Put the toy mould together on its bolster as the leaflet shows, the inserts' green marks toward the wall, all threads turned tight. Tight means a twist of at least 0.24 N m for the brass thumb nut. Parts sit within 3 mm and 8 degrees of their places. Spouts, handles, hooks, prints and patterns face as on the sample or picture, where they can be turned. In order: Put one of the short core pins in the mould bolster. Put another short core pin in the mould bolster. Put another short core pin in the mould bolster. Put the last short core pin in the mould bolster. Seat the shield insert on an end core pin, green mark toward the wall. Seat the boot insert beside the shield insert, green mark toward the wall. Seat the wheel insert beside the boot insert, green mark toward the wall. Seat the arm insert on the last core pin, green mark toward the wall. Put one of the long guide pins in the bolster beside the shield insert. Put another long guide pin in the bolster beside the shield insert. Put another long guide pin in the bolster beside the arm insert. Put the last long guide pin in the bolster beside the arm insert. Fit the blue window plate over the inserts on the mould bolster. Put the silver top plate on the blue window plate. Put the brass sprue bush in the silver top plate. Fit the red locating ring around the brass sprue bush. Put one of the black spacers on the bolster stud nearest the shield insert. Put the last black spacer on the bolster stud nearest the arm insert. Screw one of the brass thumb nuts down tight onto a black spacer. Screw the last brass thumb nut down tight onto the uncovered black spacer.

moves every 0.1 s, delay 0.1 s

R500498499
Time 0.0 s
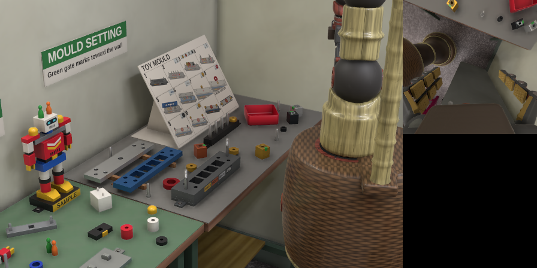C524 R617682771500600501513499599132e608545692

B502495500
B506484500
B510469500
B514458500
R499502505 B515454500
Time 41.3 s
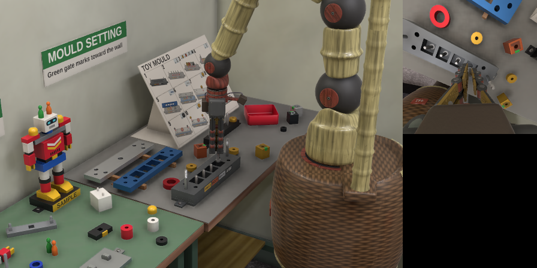C524 R515728729499600501499499600009e558568697

hold
R500498499
hold
R501500499500499500500
R501503500
R501507500499499500500
R500510500
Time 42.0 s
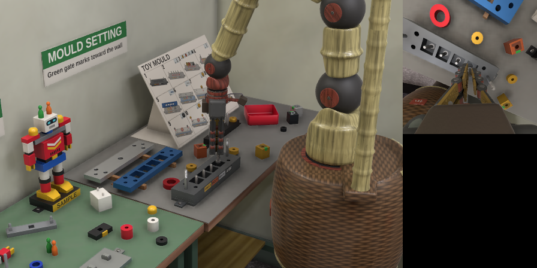C524 R515729729499600501498499600009e557569697

R501511499
R501510499
R501507499
R501505499
R501505499
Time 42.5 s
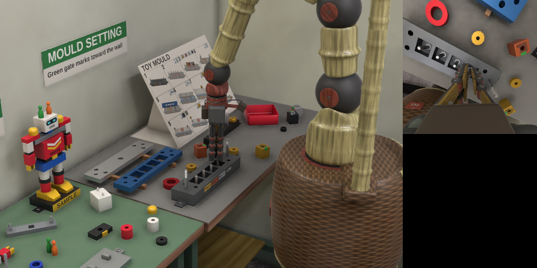C524 R514734729499600500498500600009e554572700

R501505499
R501504499
R501502499
hold
hold
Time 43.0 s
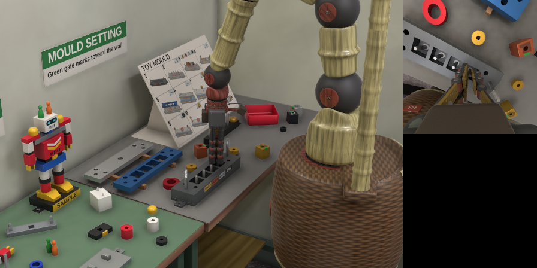C524 R514737729499600500498500600009e552574701

R501499499500500500510
hold
hold
hold
hold
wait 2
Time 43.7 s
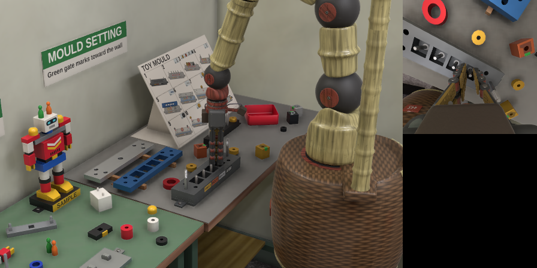C524 R515737729499600500498500600019e552574701

hold
R501493499
R501485499
R502473500
R504463501500499500500
R508455505500497500532
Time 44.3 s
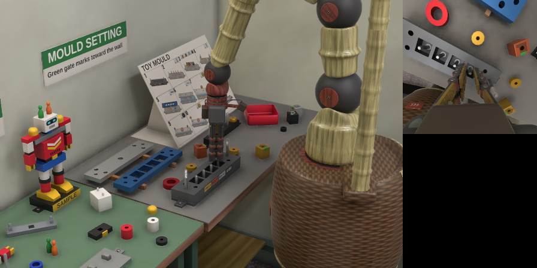C524 R515732729499600500498500600019e555571699

R515453510500493499500
R524461519500489499500
R533474527500485499500
R541491533500482500500
R545504535500480500500
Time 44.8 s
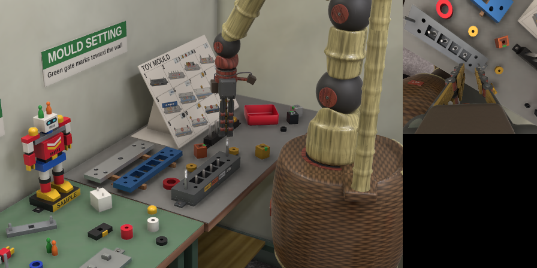C524 R523713736499600500484500599030e570561693

R546515535501480499500
R544521535501481499500
R542526532501481499500
R539528530501482499500
R533530524501486499500
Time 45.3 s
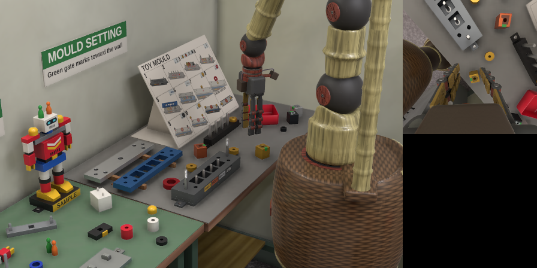C524 R545720754499600500452500588051e576564704

R525530517501490499500
R515526510502494499500
R508520504501496499500
R504512500
R502504500501500500500
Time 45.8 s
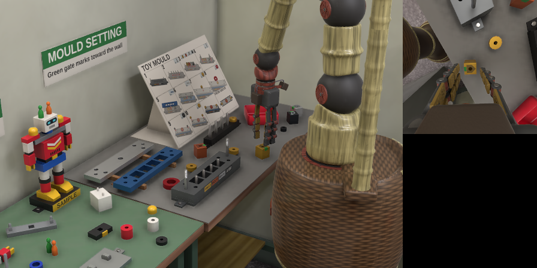C524 R555734762500600500438500579051e575572717

hold
hold
hold
hold
hold
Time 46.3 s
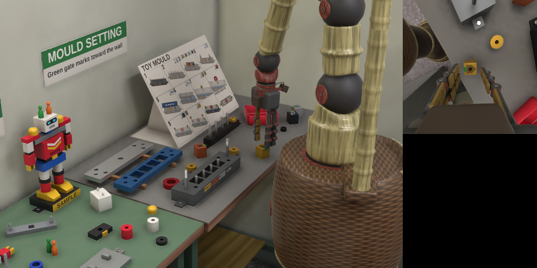C524 R555735762500600501438500579051e575573718

R500499499
R501500499
hold
R501499499
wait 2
R501500499500498500500
